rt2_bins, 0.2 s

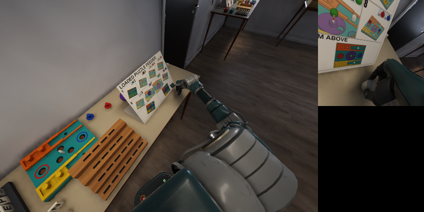R 522 -505 37, 0 0 -100, 92 -39 0, 10, tips 15 29 124, 16 64 125, 7 44 68, -10 40 59, -21 40 53. Base. Head -34 54. Camera 112 -47 691, 48 -33 -82, -57 -82 0

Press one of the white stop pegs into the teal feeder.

0 126 138 142 128 128 134 255 128 128 128 128 128 128 128 128 127 128 129 127 128 128 127 128 128 128 128 128
